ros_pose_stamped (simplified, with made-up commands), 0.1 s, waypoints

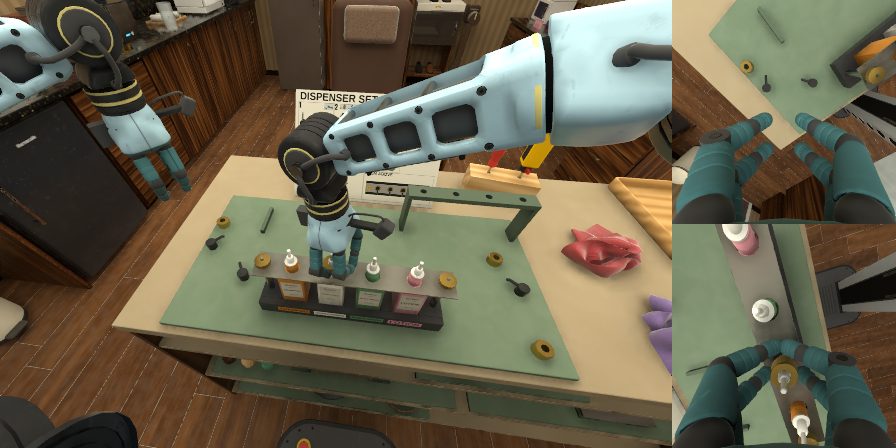R 378 35 165, -4 -15 -99, -96 26 0, 0, tips 18 -9 126, 19 3 125, -19 21 131, -19 -21 131. L 445 347 259, 0 0 -100, -65 -76 0, 23, tips 19 19 131, 19 -20 131, -19 -20 131, -19 20 131. Base. Camera 131 13 549, 66 9 -74, 13 -99 0
right_pose: {position: {x: 0.3784, y: 0.0353, z: 0.1655}, orientation: {x: 0.604, y: -0.793, z: 0.048, w: 0.063}}
right_gripper: {position: 0.0000}
right_thumb: {thumb_x: 0.0185, thumb_y: -0.0086, thumb_z: 0.1262}
right_index: {index_x: 0.0186, index_y: 0.0033, index_z: 0.1247}
right_middle: {middle_x: -0.0186, middle_y: 0.0208, middle_z: 0.1308}
right_ring: {ring_x: -0.0186, ring_y: -0.0207, ring_z: 0.1309}
left_pose: {position: {x: 0.4454, y: 0.3470, z: 0.2588}, orientation: {x: -0.939, y: 0.344, z: 0.002, w: 0.002}}
left_gripper: {position: 0.0227}
left_thumb: {thumb_x: 0.0186, thumb_y: 0.0193, thumb_z: 0.1313}
left_index: {index_x: 0.0186, index_y: -0.0197, index_z: 0.1310}
left_middle: {middle_x: -0.0186, middle_y: -0.0196, middle_z: 0.1310}
left_ring: {ring_x: -0.0186, ring_y: 0.0196, ring_z: 0.1309}
base: {forward: 0.0000, left: 0.0000, turn_left: 0.000}

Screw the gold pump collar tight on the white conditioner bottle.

right_pose: {position: {x: 0.3702, y: 0.0409, z: 0.1650}, orientation: {x: 0.346, y: -0.935, z: 0.028, w: 0.075}}
right_thumb: {thumb_x: 0.0185, thumb_y: -0.0038, thumb_z: 0.1243}
right_index: {index_x: 0.0186, index_y: -0.0027, index_z: 0.1216}
right_middle: {middle_x: -0.0186, middle_y: -0.0056, middle_z: 0.1192}
right_ring: {ring_x: -0.0186, ring_y: 0.0055, ring_z: 0.1194}
left_pose: {position: {x: 0.4458, y: 0.3466, z: 0.2588}, orientation: {x: -0.938, y: 0.346, z: 0.002, w: 0.003}}
left_gripper: {position: 0.0219}
left_thumb: {thumb_x: 0.0186, thumb_y: 0.0192, thumb_z: 0.1316}
left_middle: {middle_x: -0.0186, middle_y: -0.0201, middle_z: 0.1311}
left_ring: {ring_x: -0.0186, ring_y: 0.0194, ring_z: 0.1308}
base: {forward: 0.0001, left: 0.0000, turn_left: 0.001}
